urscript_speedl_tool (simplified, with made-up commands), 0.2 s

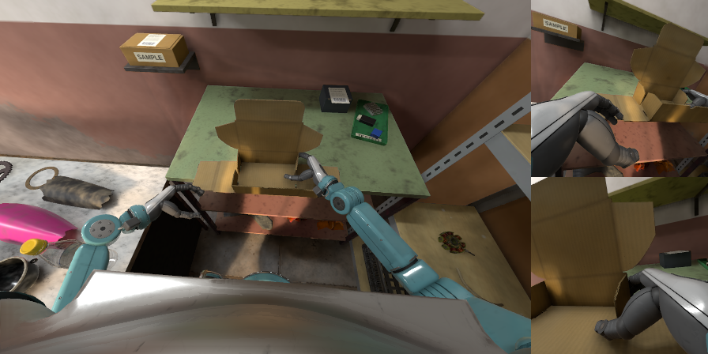R 91 522 377, -77 54 32, 20 -27 94, 58, tips 25 12 124, 22 85 125, 4 84 125. L -211 506 230, 82 57 5, 6 0 -100, 59, tips 15 -10 124, 21 -84 126, 4 -84 125. Base. Head 4 57. Camera 1339, 0 84 54, 100 0 0

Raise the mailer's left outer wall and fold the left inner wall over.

right: speedl(in_tool([0.000, 0.000, 0.000, 0.00, 0.00, 0.00]), a=5)
right: rq_move(93)
right: set_thumb([0.000, 0.000, 0.000])
right: set_index([0.000, 0.000, 0.000])
right: set_middle([0.000, 0.000, 0.000])
left: speedl(in_tool([-0.049, -0.007, -0.008, 0.34, 0.27, -0.22]), a=5)
left: rq_move(98)
left: set_thumb([0.000, 0.000, 0.000])
left: set_index([0.000, 0.000, 0.000])
left: set_middle([0.000, 0.000, 0.000])
set_base([0.000, 0.000, 0.00])
set_head([0.00, 0.00])
